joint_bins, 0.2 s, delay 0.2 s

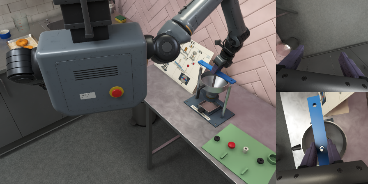R joints -38 133 -50 101 27 20 -80, 324 -621 293, 30 15 -94, 43 -90 0, 30. L joints 39 -2 -4 62 3 -100 2, 636 205 232, 0 0 -100, 0 100 0, 94. Torso joints 669. Base. Camera -749 -36 1159, 75 -10 -66, -17 -99 -3

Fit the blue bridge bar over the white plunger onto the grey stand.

126 126 130 127 127 127 127 0 128 128 128 128 128 128 128 255 128 128 128 128
